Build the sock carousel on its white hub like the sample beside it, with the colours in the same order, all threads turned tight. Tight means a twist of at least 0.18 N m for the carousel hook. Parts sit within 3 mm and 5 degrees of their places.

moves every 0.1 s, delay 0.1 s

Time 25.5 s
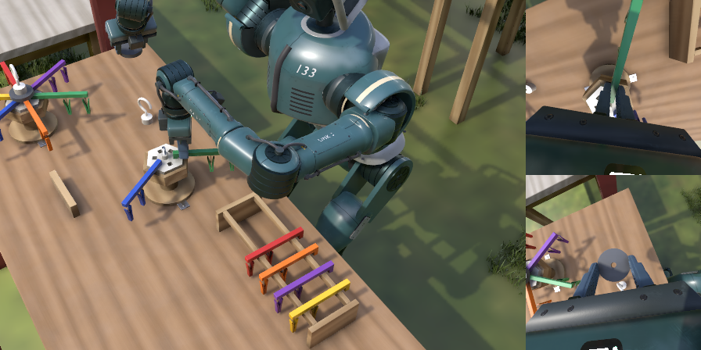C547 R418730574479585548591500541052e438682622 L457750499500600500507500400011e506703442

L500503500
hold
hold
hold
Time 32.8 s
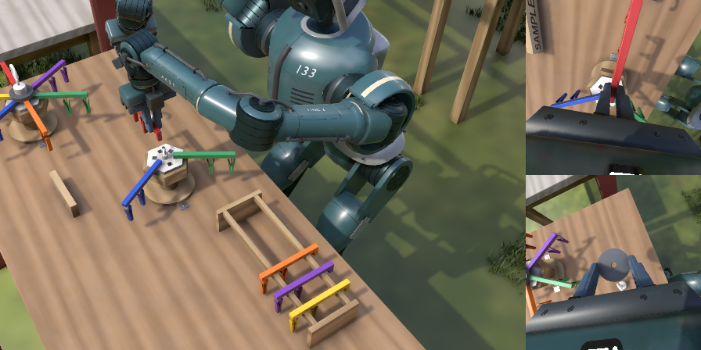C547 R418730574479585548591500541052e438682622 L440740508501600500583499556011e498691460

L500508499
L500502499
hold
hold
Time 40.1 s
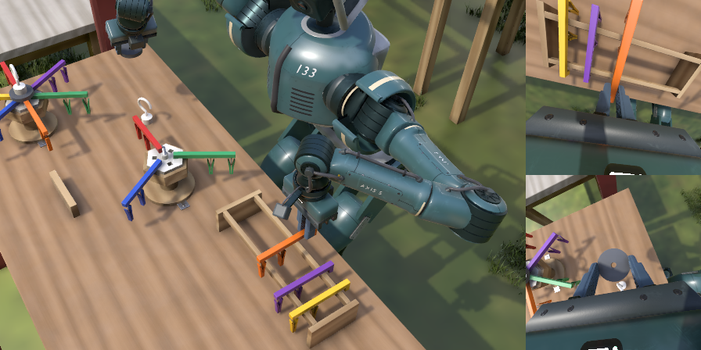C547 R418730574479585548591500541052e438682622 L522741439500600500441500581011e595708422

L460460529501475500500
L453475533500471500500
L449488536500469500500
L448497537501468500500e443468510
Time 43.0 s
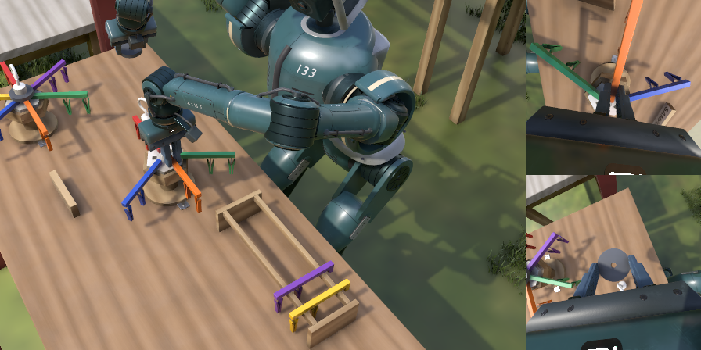C547 R418730574479585548591500541052e438682622 L451747489500600501416500445011e513678447

L500506500
L500505500
L500505500
L500506500
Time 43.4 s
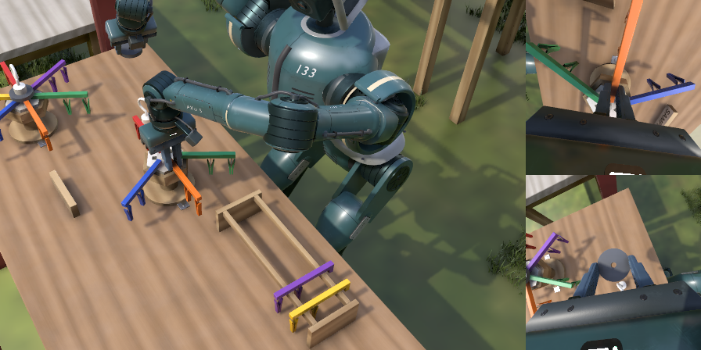C547 R418730574479585548591500541052e438682622 L451749489500600501416500445011e513679447

L500506500500501500511
L500504500
hold
hold
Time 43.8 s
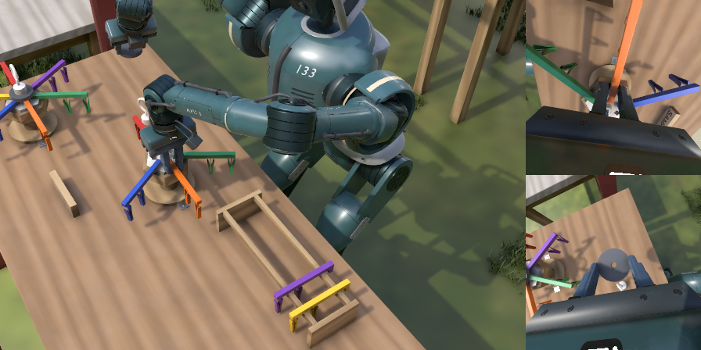C547 R418730574479585548591500541052e438682622 L451752489500600501416500446022e512680447

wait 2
L501495499
L502489498500501500500
L508479494500504500500
L516472488500509500510
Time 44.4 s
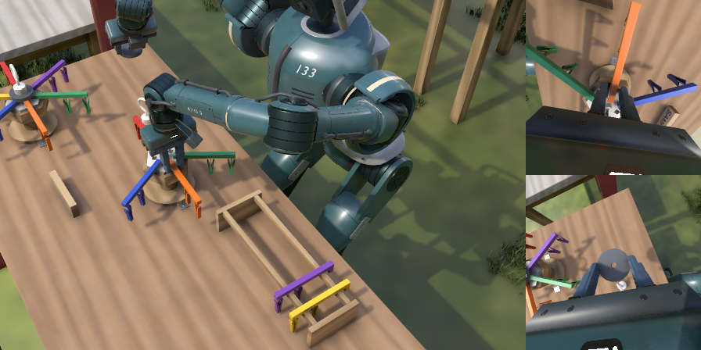C547 R418730574479585548591500541052e438682622 L452750488500600500416500446022e513679446

L529476478500516500500e531489480
L539487470500521500500
L545495465500525500500
L548499463500527500500
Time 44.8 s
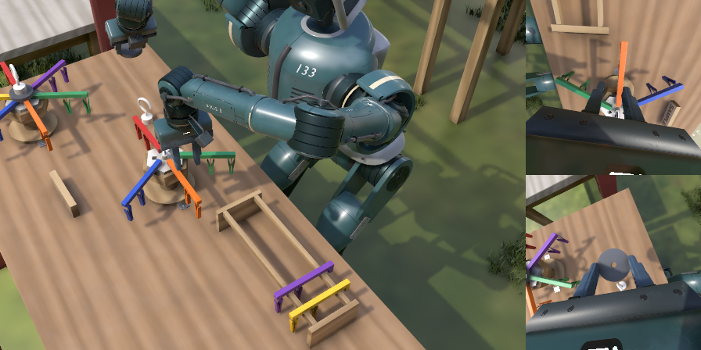C547 R418730574479585548591500541052e438682622 L463740480500600500406500465032e526676438

L549500462499527500500
L550500462499527500500e556515475
L549500463500527499500e558517479
L549501463500527499500e559523483
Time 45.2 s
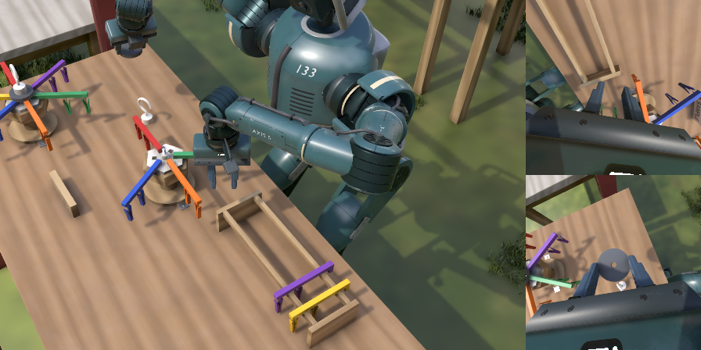C547 R418730574479585548591500541052e438682622 L483740464499600500400499504032e548682425

L549501462500528500500e560526489
L549501462500528500500
L549500462499527499500
L549502462499527499500
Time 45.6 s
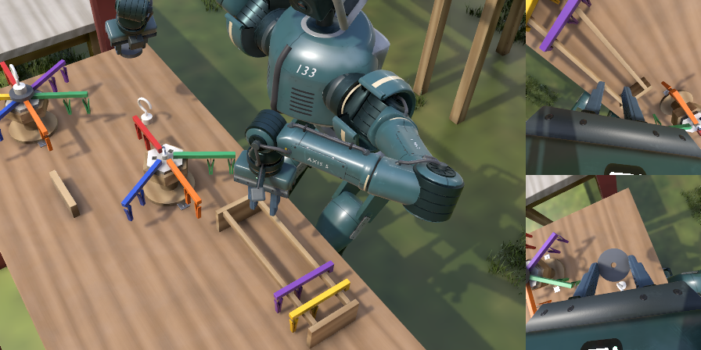C547 R418730574479585548591500541052e438682622 L504740448499600501410499543032e575693419

L547510462499526500500
L544520465499525499500
L536527472499520499500
L526528479500515499500
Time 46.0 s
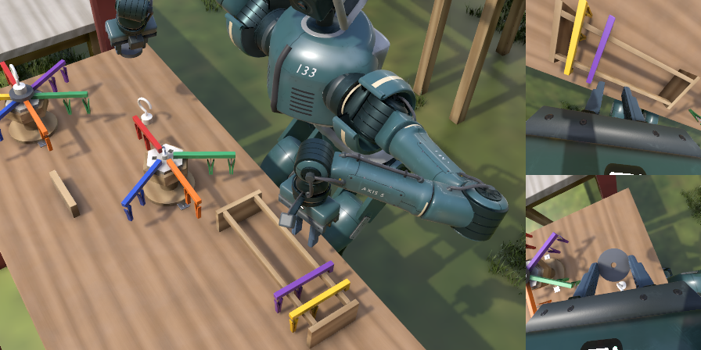C547 R418730574479585548591500541052e438682622 L524744433499600500432499574032e597709423

L515520488500508499500
L506510495500503500500
L501503499499501500500
L500501499
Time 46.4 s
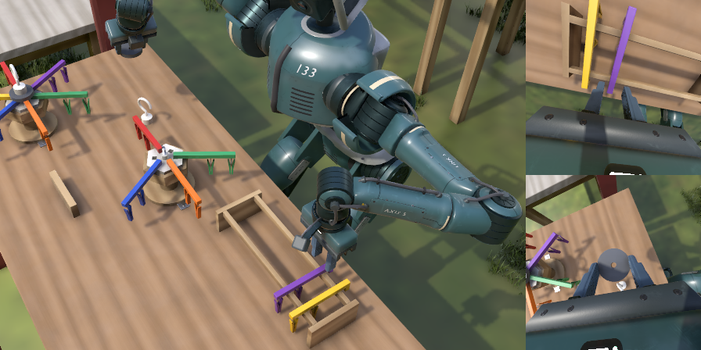C547 R418730574479585548591500541052e438682622 L532753427500600501444499583032e605716427

hold
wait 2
L500501500
L499503500500501500500
L499508500
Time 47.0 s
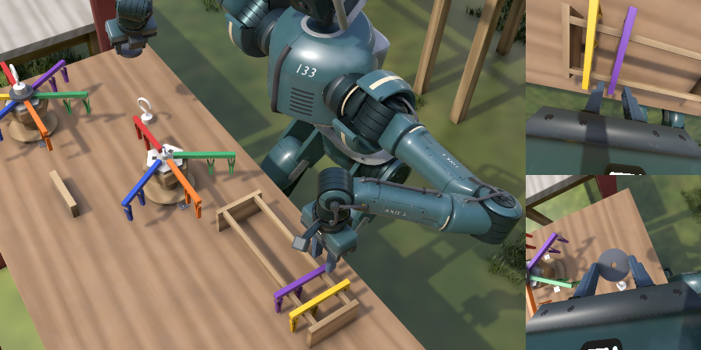C547 R418730574479585548591500541052e438682622 L532753426500600500444500583032e605716427

L500513500
L501514500
L500512500500500500488
L500507500
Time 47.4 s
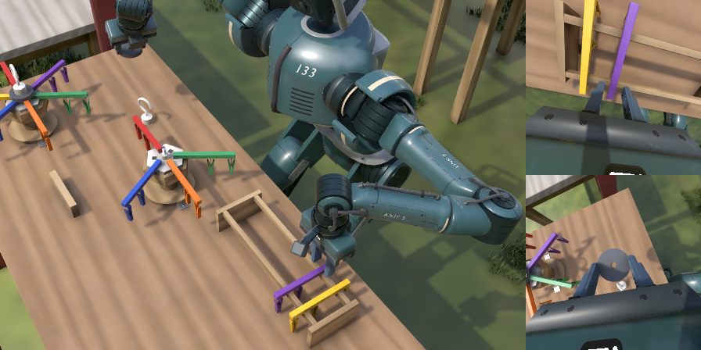C547 R418730574479585548591500541052e438682622 L532758426500600500445500583032e606717427

L500503500
hold
hold
L500500500500500500480
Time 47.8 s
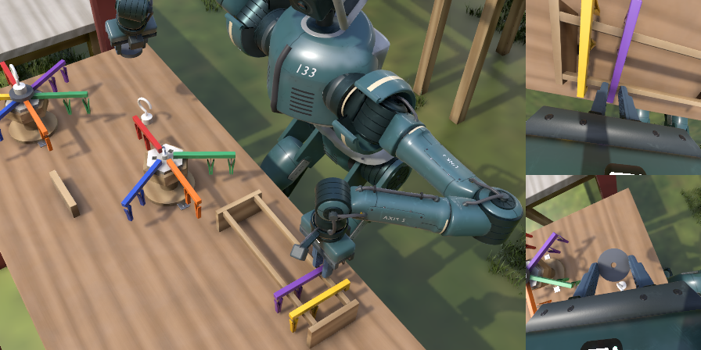C547 R418730574479585548591500541052e438682622 L532760426500600500445500583020e606717428

hold
hold
hold
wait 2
L500496500
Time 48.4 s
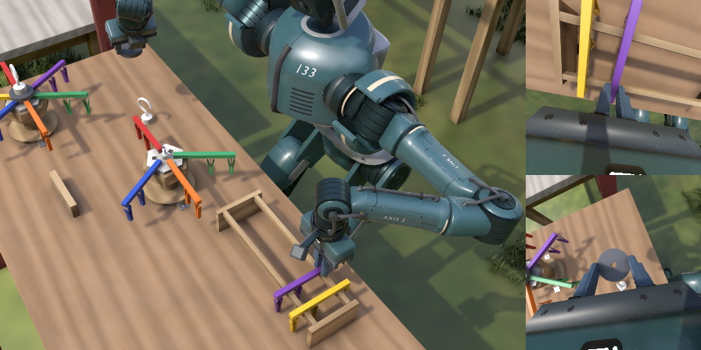C547 R418730574479585548591500541052e438682622 L532760426500600500445500583011e606717428

L500489500
L499475500
L498462501500501500500
L494451505500506500500
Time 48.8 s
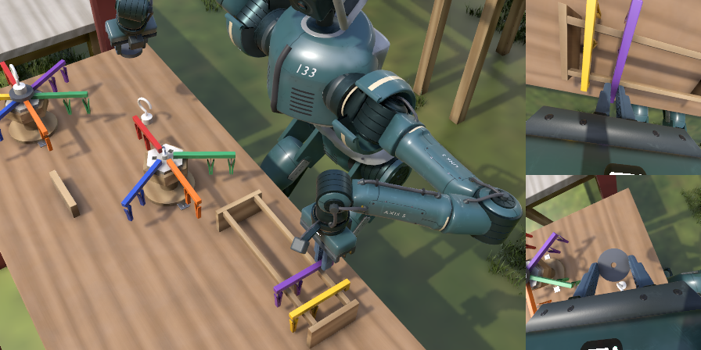C547 R418730574479585548591500541052e438682622 L531752427500600500445500583011e605716427

L488447512500512500500
L477451523500521500500e467464488
L468461533500530499500e461458489
L461475540500537500500e456459492
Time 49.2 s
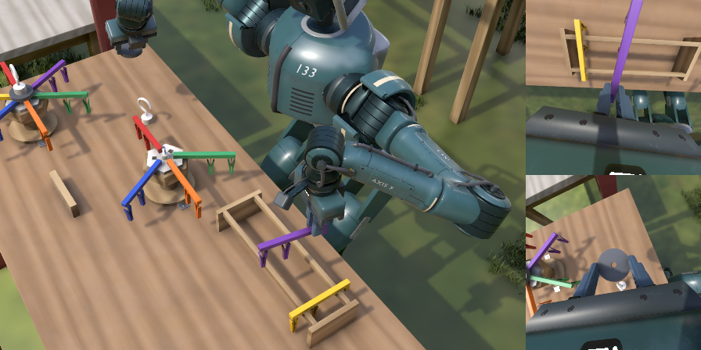C547 R418730574479585548591500541052e438682622 L524731434500600500466500594011e596706423

L457489543501540500500e452465495
L455497544501542500500e447469498
L455500545501542501500e444475501
L455501545501542501500e441478505
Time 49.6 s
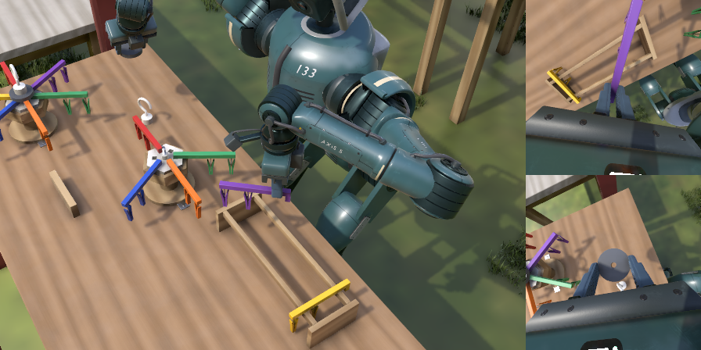C547 R418730574479585548591500541052e438682622 L506726452501600500524500597011e575690420

L455501544500541501500e440482510
L454501544500541501500e439487514
L454501545501542501500e439492518
L454501545501542501500e440495522
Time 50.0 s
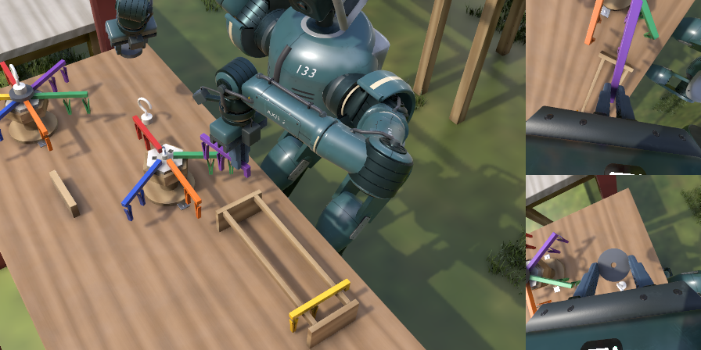C547 R418730574479585548591500541052e438682622 L487726471501600499576500565011e549682424

L454501544501542501500e442499527
L454500544501542501500e444503531
L454501544500541501500e447506534
L455506542500540501500e451509537
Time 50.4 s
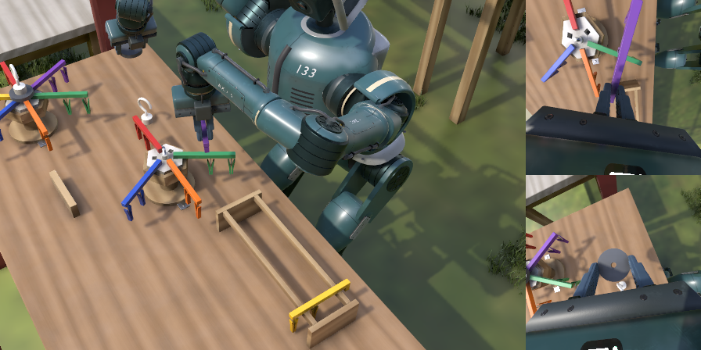C547 R418730574479585548591500541052e438682622 L468726491501600500600499510011e524680436

L458512539501538501500e458512536
L467524531501530501500
L476535522500521502500
L486538511500511502500
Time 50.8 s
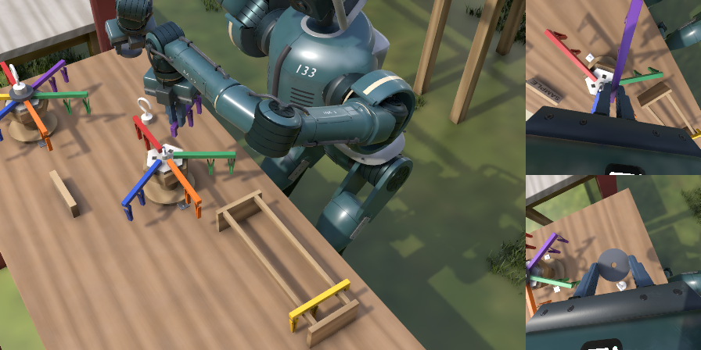C547 R418730574479585548591500541052e438682622 L453734506501600500592499461011e506685451

L494533504501505501500
L499521500
L500509499500500500500
L500502499
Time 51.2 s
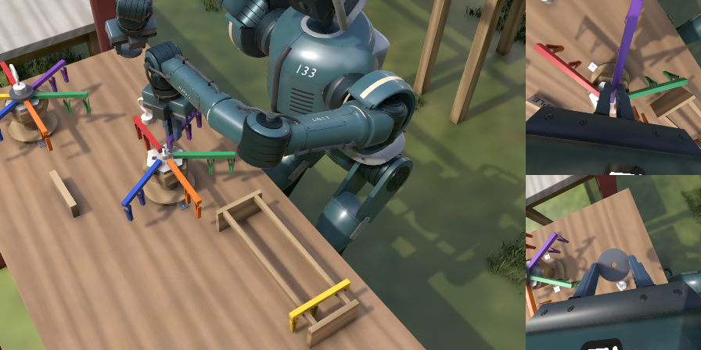C547 R418730574479585548591500541052e438682622 L450745508500600500589500454011e501693452

hold
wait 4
L500501500
L500502501
L500504501
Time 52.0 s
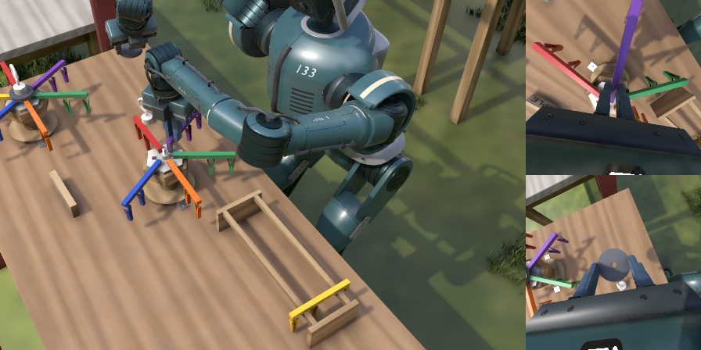C547 R418730574479585548591500541052e438682622 L450746508500600500589500455011e501693452

L500505501
L501506500
L501506500e500500500
L500506500e500499500
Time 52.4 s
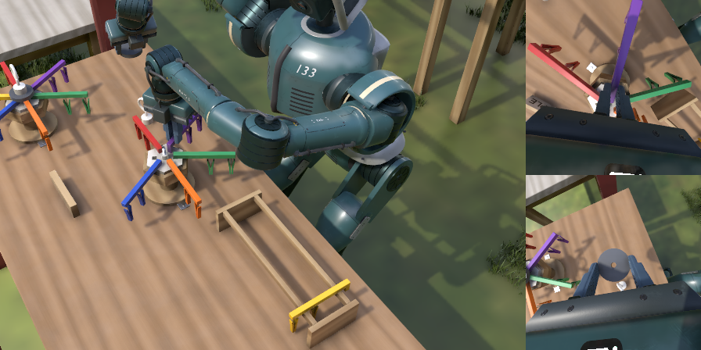C547 R418730574479585548591500541052e438682622 L451748508500600500589500455011e501694452

L500505500
L500506500
L500506500
L500506500500500500511
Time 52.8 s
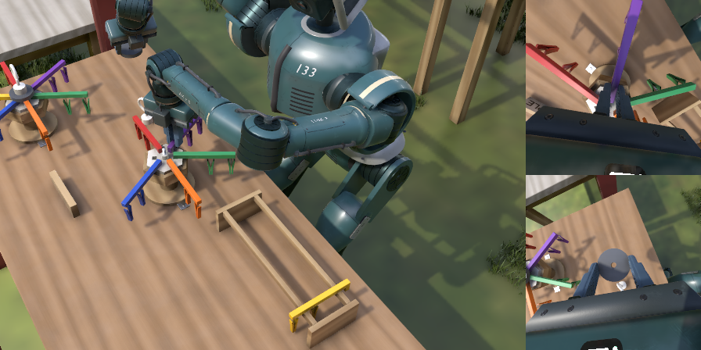C547 R418730574479585548591500541052e438682622 L451750508500600500589500455011e501694452

hold
L500501500
hold
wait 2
L500494499
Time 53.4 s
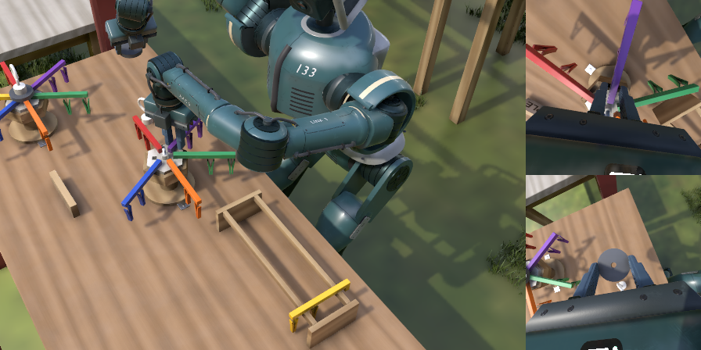C547 R418730574479585548591500541052e438682622 L451752508500600500589500455022e501695452

L502487497500498500500
L509477490500492500500
L519471481500484500510
L530478469500475500500e532482471
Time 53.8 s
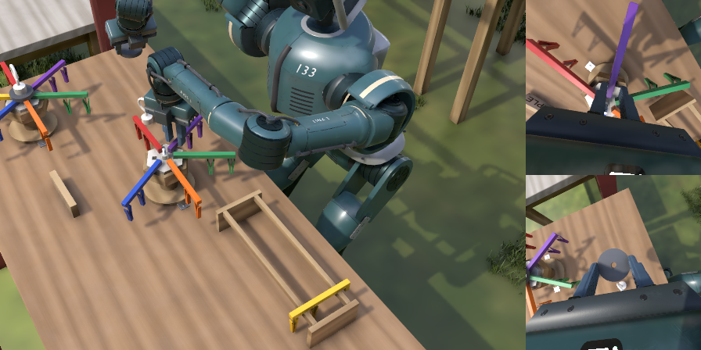C547 R418730574479585548591500541052e438682622 L452746507500600500591500459022e503693450

L539489460500467499500
L544497454500462499500
L547500452500460499500
L548501451500460499500e560498465
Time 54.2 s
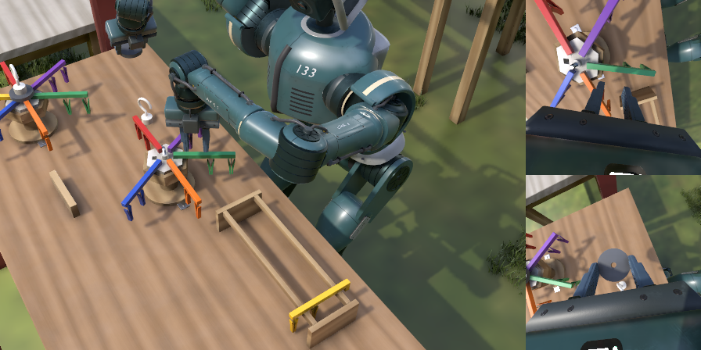C547 R418730574479585548591500541052e438682622 L467740491500600500600500503032e519687436

L547501451500460499500e564500470
L547500452500460499500e566505475
L547501452500460499500e568510480
L546501451500460499500e569514486
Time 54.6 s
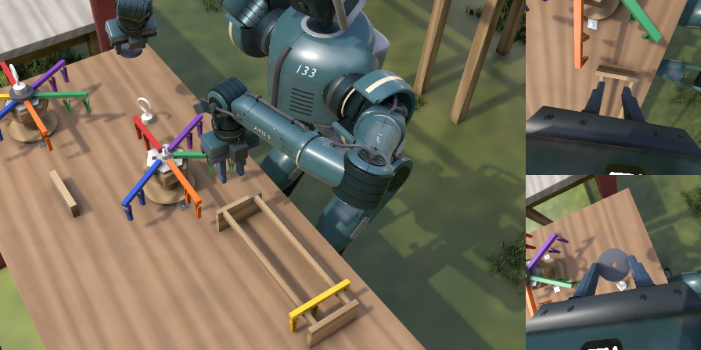C547 R418730574479585548591500541052e438682622 L487740470500600500582500558032e546688422

L546501451500460499500e569519492
L547501451500459499500e567524498
L547501451500460499500e563527504
L547500451499460499500
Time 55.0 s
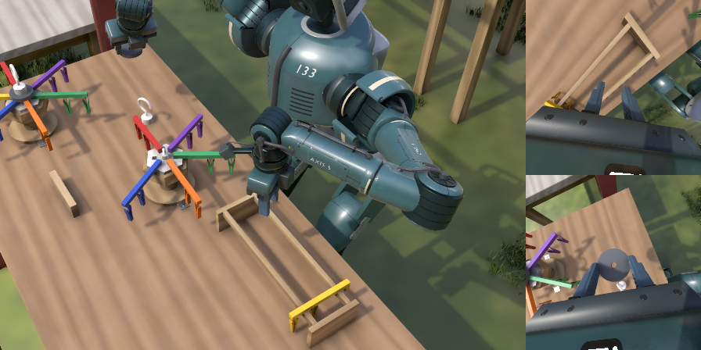C547 R418730574479585548591500541052e438682622 L507740449499600501536500593032e575696418

L546502451499460499500
L545508451500460499500
L544516453500462499500
L536526461500469499500
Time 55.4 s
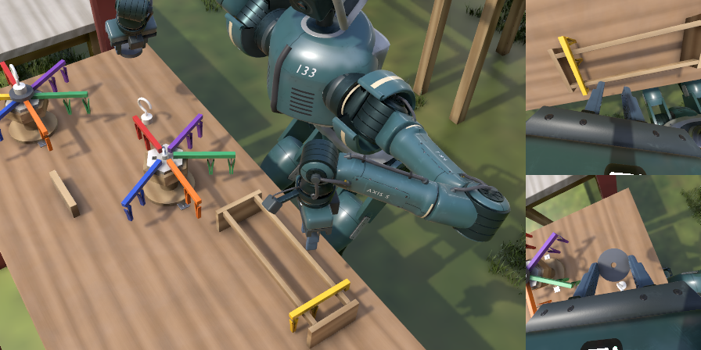C547 R418730574479585548591500541052e438682622 L526741429499600501478499598032e598710423

L527530471499477499500
L516523482499486499500
L508512492499494499500
L502504498
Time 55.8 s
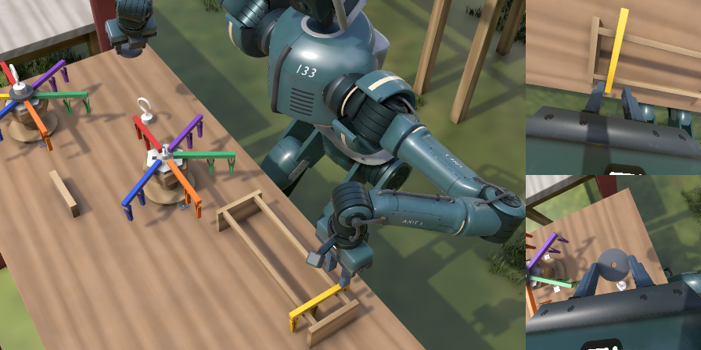C547 R418730574479585548591500541052e438682622 L538752416500600500445500584032e609719430

hold
L500500499500500500500
hold
L500500500
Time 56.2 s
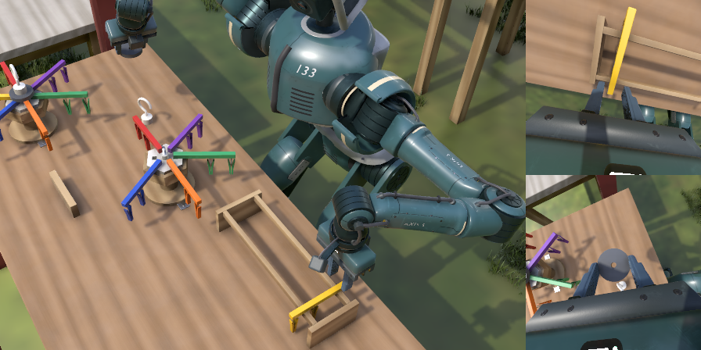C547 R418730574479585548591500541052e438682622 L539753416500600500444500583032e610719430

hold
hold
L500502500
L500504500500501500500
L500508500
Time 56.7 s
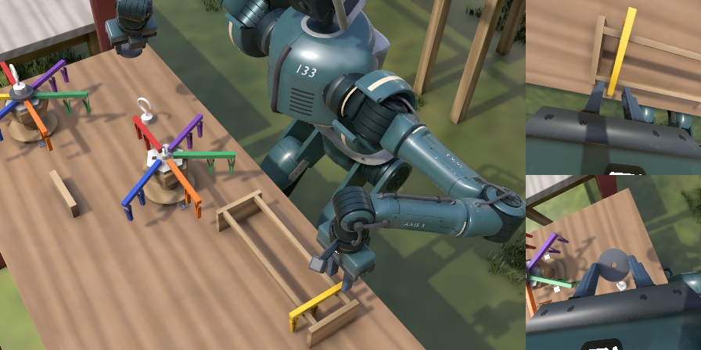C547 R418730574479585548591500541052e438682622 L539753416500600500444500583032e610719430

L500512500
L500514500
L500512500500500500488
L500508500
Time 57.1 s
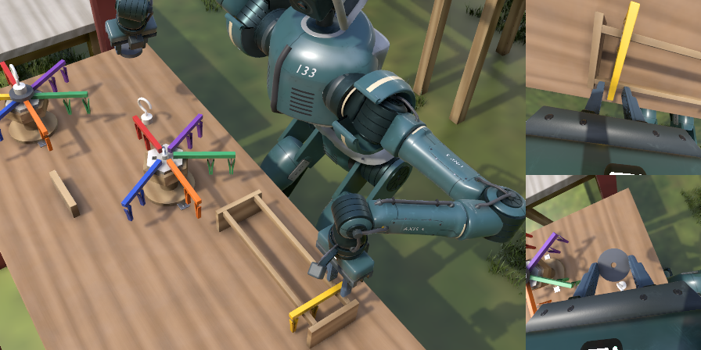C547 R418730574479585548591500541052e438682622 L539758415500600500445500583032e611720431

hold
hold
L500500500500500500480
hold
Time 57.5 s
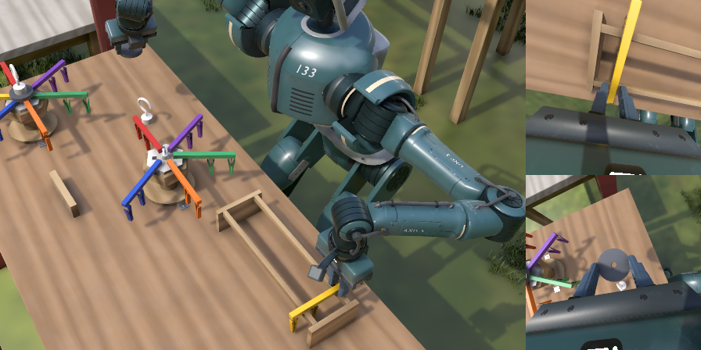C547 R418730574479585548591500541052e438682622 L539760416500600500445500583016e611720431

hold
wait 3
L500496500
L500489500
L499475500
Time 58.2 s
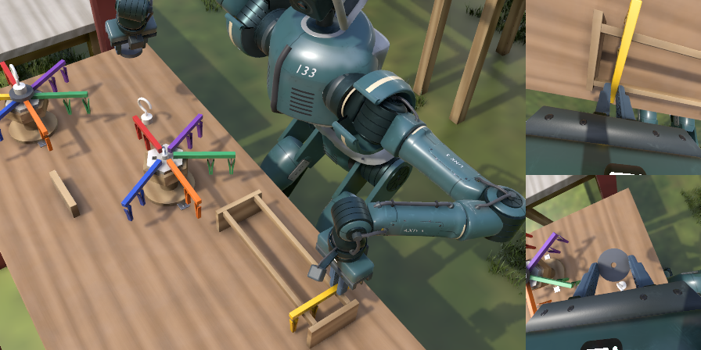C547 R418730574479585548591500541052e438682622 L539759416500600500445500583011e611720431

L497461502
L491450507500502500500
L483446513500503500500
L470451523500504500500
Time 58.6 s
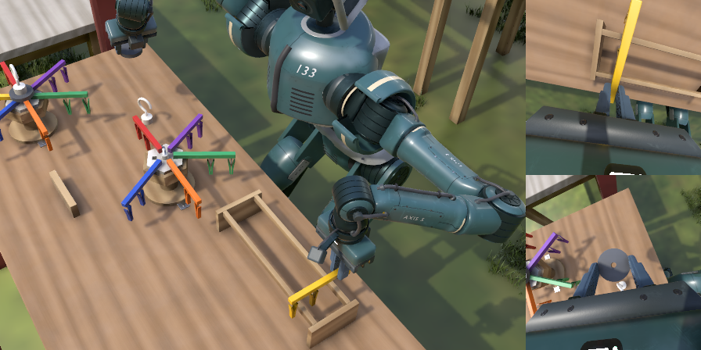C547 R418730574479585548591500541052e438682622 L537744417500600500446500584011e607716428

L460461531500506500500e459463483
L453477537500507499500e457460487
L451489539501507500500e455464491
L450497540501507500500e452469494
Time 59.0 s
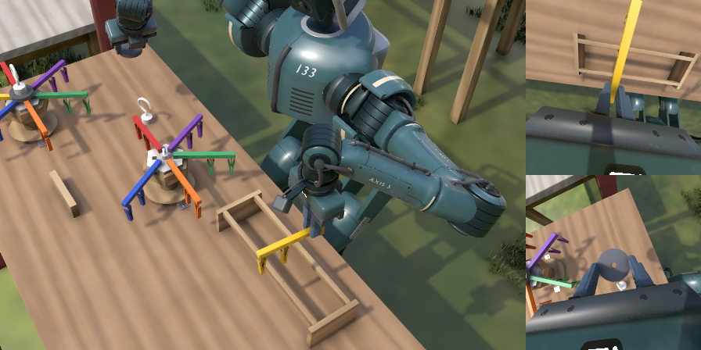C547 R418730574479585548591500541052e438682622 L521727429500600499453501588011e590702421

L449500539501507501500e449473497
L449501539500507501500e446475501
L449501540501508501500e444477506
L449501540501508501500e443480510
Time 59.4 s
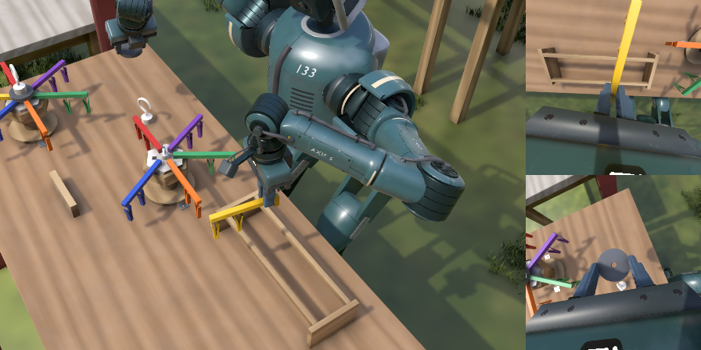C547 R418730574479585548591500541052e438682622 L500726446501600499462501593011e568689420

L449501539500507501500e442483515
L448501539500507501500e442486519
L448501539501508501500e443490523
L448501539501508501500e445493527
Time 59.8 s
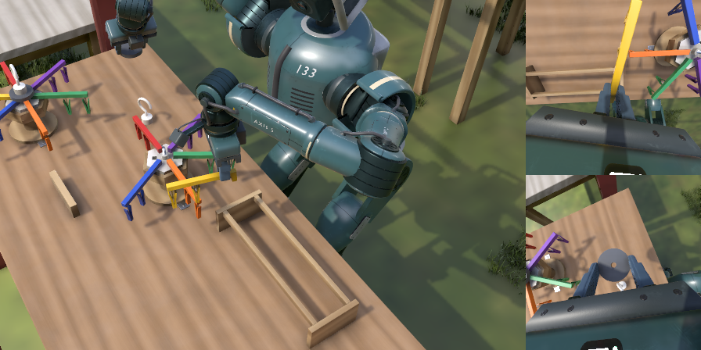C547 R418730574479585548591500541052e438682622 L479726463501600499472501596011e543681426

L449501539500507501500e447496532
L448500539500507501500e449499536
L448501539500508501500e451502540
L449505537500508501500e455506542
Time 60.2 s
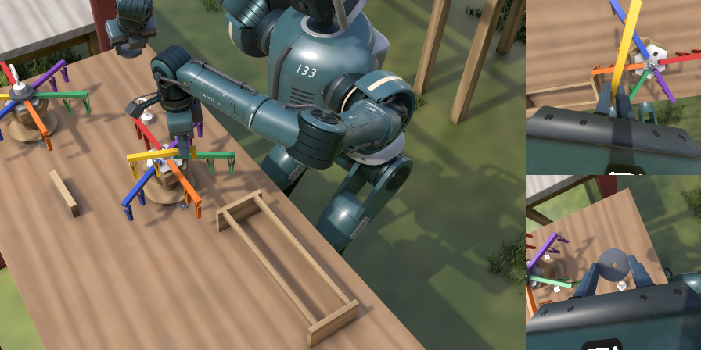C547 R418730574479585548591500541052e438682622 L457726480501600500483500599011e520679440

L453512535500507501500e460511542
L462524527500505501500e469516532
L473535519500504501500e477520520
L484538509e487519507
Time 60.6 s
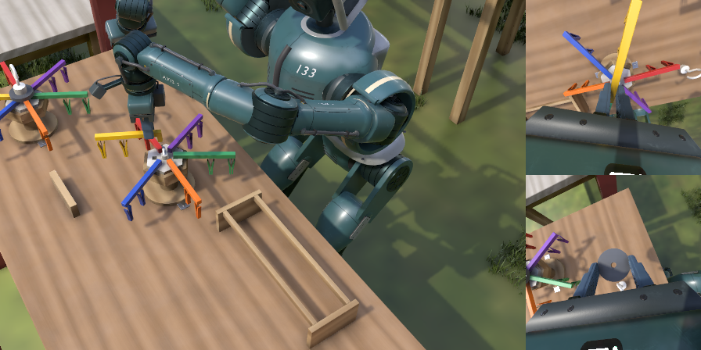C547 R418730574479585548591500541052e438682622 L438731495501600499493501600011e503683457

L493534503
L498521500
L500509499
L500502499
